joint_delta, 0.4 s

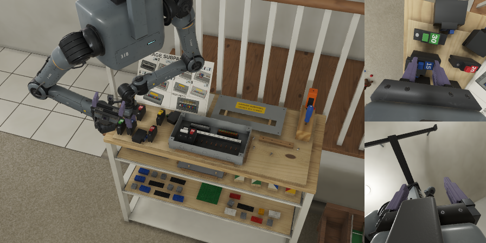R joints -43 23 -21 131 44 72 142, 240 -246 565, 38 0 92, 73 61 -31, 94. L joints 4 17 -105 102 7 -85 130, -28 -33 91, 0 0 -100, -54 84 0, 39. Torso joints 697. Base. Camera 1315 -718 1625, -55 42 -72, 63 78 -3

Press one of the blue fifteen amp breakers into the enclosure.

R500500499500500500499500 L510546532670466375501490 B500500500
